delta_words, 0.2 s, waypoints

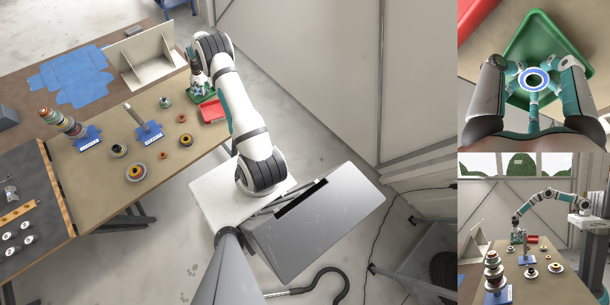R -175 823 759, 0 100 0, -39 0 92, 49, tips 0 -31 145, 30 -10 145, 19 27 145, -19 28 145, -31 -11 145. Base. Camera 1645, 0 92 38, 100 0 0

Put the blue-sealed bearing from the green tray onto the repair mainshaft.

R up 1 close 15t500536476i454516462m471459461r528458461l547516461 B500500500
